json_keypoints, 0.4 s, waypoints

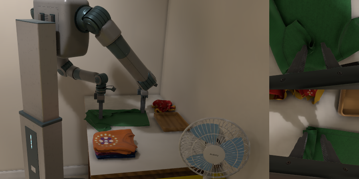R 592 -162 805, 0 0 -100, -70 -72 0, 40. L 305 -30 807, 0 0 -100, -69 -72 0, 42. Base. Camera -801 -1210 1539, 74 60 -32, 64 -76 5
{"right": {"points": [591.6, -162.3, 925.4, 612.7, -140.9, 805.5, 571.1, -183.6, 805.4]}, "left": {"points": [304.3, -29.8, 926.8, 283.0, -52.1, 806.7, 326.4, -7.2, 806.9]}, "base": [0.0, 0.0, 0.000]}

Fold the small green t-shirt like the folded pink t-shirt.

{"right": {"points": [569.7, -185.0, 924.1, 589.7, -164.7, 804.1, 550.2, -205.3, 804.0]}, "left": {"points": [280.7, -54.2, 925.4, 260.5, -75.5, 805.3, 301.7, -32.8, 805.5]}}
